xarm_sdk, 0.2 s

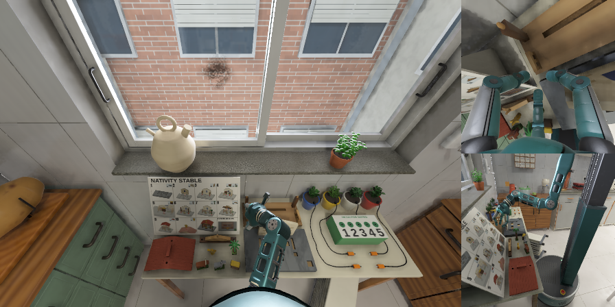R 497 113 110, 26 25 -93, -50 -79 -36, 34, tips 0 -25 152, 22 12 153, -21 12 152. Base. Head 25 43. Camera 105 35 884, 66 31 -68, 42 -91 0
arm.set_servo_cartesian([496.6, 113.2, 109.6, -159.0, -4.6, -34.2])
arm.set_gripper_position(193)
arm.move_thumb(0.0, -25.5, 152.4)
arm.move_index(21.6, 12.5, 152.7)
arm.move_middle(-21.5, 12.4, 152.1)
base.move(0.0, 0.0, 0.0)
head.move(25.1, 43.0)

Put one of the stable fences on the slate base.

arm.set_servo_cartesian([503.5, 122.0, 94.5, -159.1, -4.6, -34.2])
arm.set_gripper_position(190)
arm.move_thumb(0.0, -24.5, 152.4)
arm.move_index(20.6, 12.5, 152.7)
arm.move_middle(-21.3, 12.4, 152.1)
